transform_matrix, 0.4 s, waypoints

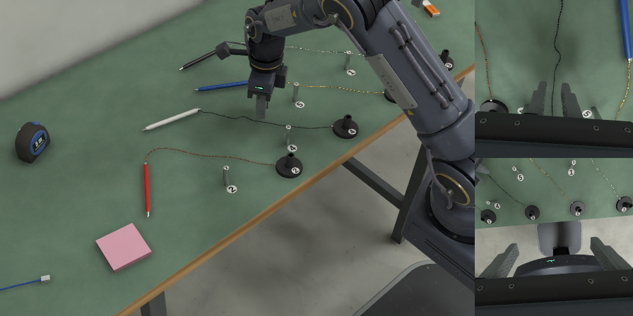R 377 30 274, 0 0 -100, 0 -100 0, 110. L 519 234 43, 0 0 -100, 59 -81 -1, 22. Camera -206 965 1028, 49 -45 -74, -66 -75 2
right matrix: 1.000 -0.001 -0.005 0.377 -0.001 -1.000 -0.001 0.030 -0.005 0.001 -1.000 0.274; gripper: 0.110
left matrix: 0.811 0.585 -0.005 0.519 0.585 -0.811 0.003 0.234 -0.002 -0.006 -1.000 0.043; gripper: 0.022

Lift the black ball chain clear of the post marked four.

right matrix: 1.000 -0.001 -0.004 0.377 -0.001 -1.000 0.000 0.029 -0.004 0.000 -1.000 0.274
left matrix: 0.806 0.592 0.001 0.518 0.592 -0.806 0.004 0.233 0.004 -0.003 -1.000 0.011
